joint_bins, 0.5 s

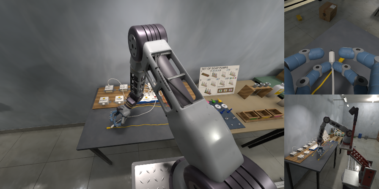R joints -20 58 109 -112 -59 95, 576 343 85, -46 67 -57, 76 64 13, 22, tips 18 -19 131, 18 19 130, -18 9 145, -18 -8 145. Torso joints 517. Base. Head -6 45. Camera 231 182 692, 71 -7 -70, -10 -100 0

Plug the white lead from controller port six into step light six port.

117 105 129 158 169 83 45 128 128 128 128 128 128 128 128 128 128 128 128 128 128 128 128 128 128
